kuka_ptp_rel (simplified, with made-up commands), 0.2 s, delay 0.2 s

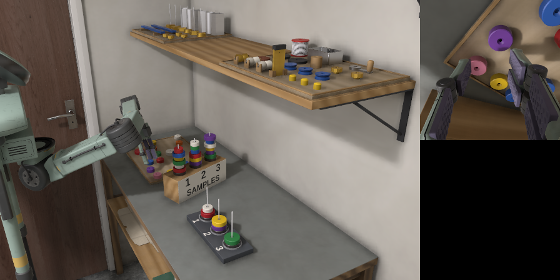R joints 41 114 -82 115 -78 96 -57, 661 100 82, 18 -22 -96, 74 67 -2, 46. Torso joints 575. Base. Camera 206 -1404 822, 41 82 -39, 89 -45 -2

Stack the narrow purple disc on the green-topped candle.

PTP_REL {A1 -0.17, A2 -0.03, A3 -0.14, A4 -0.08, A5 -0.06, A6 -0.06, A7 0.06}
